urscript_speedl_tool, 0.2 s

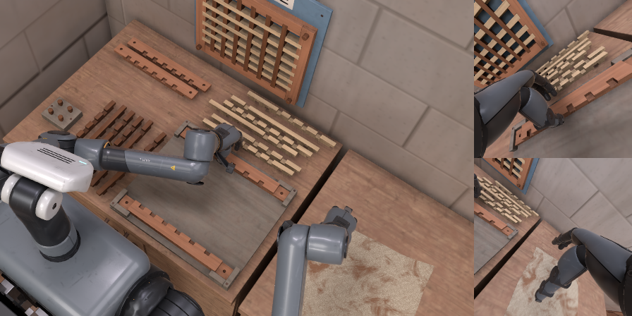R 288 1191 468, 0 100 0, 57 1 82, 96, tips 17 -13 122, 29 106 123, 6 107 125, -13 40 67. L 67 1341 763, 4 100 4, -55 5 -83, 41, tips 17 -18 124, 26 -76 125, 6 -75 125, -13 -42 63. Base. Camera 2264, 6 87 49, 100 -7 0

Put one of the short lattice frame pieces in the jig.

speedl(in_tool([0.000, 0.000, 0.000, 0.00, 0.00, 0.00]), a=5) # right
rq_move(0) # right
set_thumb([0.000, 0.000, 0.000]) # right
set_index([0.000, 0.000, 0.000]) # right
set_middle([0.000, 0.000, 0.000]) # right
set_ring([0.000, 0.000, 0.000]) # right
speedl(in_tool([-0.181, -0.075, -0.052, -0.13, 0.01, 0.04]), a=5) # left
rq_move(147) # left
set_thumb([-0.001, -0.006, 0.000]) # left
set_index([0.000, 0.000, 0.000]) # left
set_middle([0.000, 0.000, 0.000]) # left
set_ring([0.000, 0.003, 0.009]) # left
set_base([0.000, 0.000, 0.00])
